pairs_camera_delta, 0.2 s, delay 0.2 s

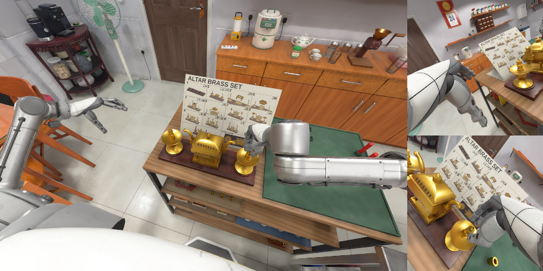R 175 48 593, 0 63 78, -4 -78 63, 30, tips 15 28 134, 26 74 135, 6 74 135, -11 44 71. L -374 -67 668, 44 47 77, -55 81 -18, 104, tips 9 10 133, 25 -112 135, 6 -113 135, -11 -113 131. Base. Camera 653, 0 -63 -78

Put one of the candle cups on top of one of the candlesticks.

R: position x=+0 y=-12 z=-14 rotation rx=-0.1 ry=+0.1 rz=-0.1 grip=+1 thumb thumb_x=+0 thumb_y=+0 thumb_z=+0 middle middle_x=+0 middle_y=+1 middle_z=+0 ring ring_x=+0 ring_y=+0 ring_z=+0 | L: position x=+0 y=+0 z=+0
